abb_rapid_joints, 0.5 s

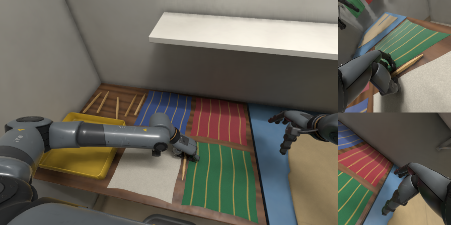R joints 58 110 -69 128 -110 42 -130, 461 -294 187, 0 0 -100, 100 -1 0, 96, tips 17 -13 122, 29 106 123, 6 107 125, -18 107 121. L joints 40 51 -73 118 64 -43 -18, 401 -1 0, -1 -2 -100, -3 100 -2, 11, tips 18 -27 107, 26 -66 109, 6 -44 75, -13 -40 67. Torso joints 678. Base. Head 11 50. Camera 125 15 628, 62 13 -77, 20 -98 0
T_ROB_R: MoveAbsJ [57.7,110.1,-68.9,128.0,-110.4,41.9,-130.3], vmax, fine, tool0;
T_ROB_R: g_MoveTo 96.0;
T_ROB_R: Set_thumb [16.8,-12.7,121.9];
T_ROB_R: Set_index [29.1,106.0,123.5];
T_ROB_R: Set_middle [5.6,107.0,124.6];
T_ROB_R: Set_ring [-18.0,106.8,121.1];
T_ROB_L: MoveAbsJ [40.2,50.7,-73.4,118.4,63.8,-42.7,-18.2], vmax, fine, tool0;
T_ROB_L: g_MoveTo 11.2;
T_ROB_L: Set_thumb [17.5,-27.0,107.2];
T_ROB_L: Set_index [25.7,-65.6,108.7];
T_ROB_L: Set_middle [5.6,-43.8,74.9];
T_ROB_L: Set_ring [-13.1,-40.1,66.9];
Set_torso [678.0];
Set_base [0.0,0.0,0.0];
Set_head [11.4,50.4];

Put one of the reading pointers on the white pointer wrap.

T_ROB_L: MoveAbsJ [40.1,51.1,-73.2,118.8,64.0,-42.8,-18.3], vmax, fine, tool0;
T_ROB_L: g_MoveTo 2.8;
T_ROB_L: Set_thumb [17.4,-31.9,107.4];
T_ROB_L: Set_index [25.4,-57.7,108.7];
T_ROB_L: Set_middle [5.6,-43.8,74.6];
T_ROB_L: Set_ring [-13.1,-40.1,67.2];
